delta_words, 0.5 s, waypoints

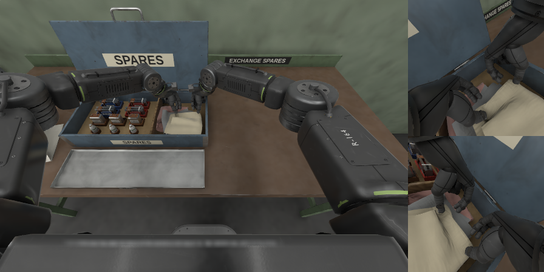R -32 492 487, -8 94 -32, -40 26 88, 23, tips 13 21 104, 21 56 106, 5 57 105, -8 34 53, -18 33 48. L -118 486 481, 22 93 -28, -13 -26 -96, 23, tips 13 -21 105, 21 -56 106, 6 -57 106, -8 -34 52, -18 -33 48. Base. Head 0 55. Camera 548, 0 82 57, 100 0 0

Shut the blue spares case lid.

R right 1 up 13 away 3 tipaway 0 open 8t500497500i499505500m500504500r500500502l500500501 L up 12 away 3 tipaway 0 open 7t500503500i499495499m499495500r500500503l500500502 B500500500
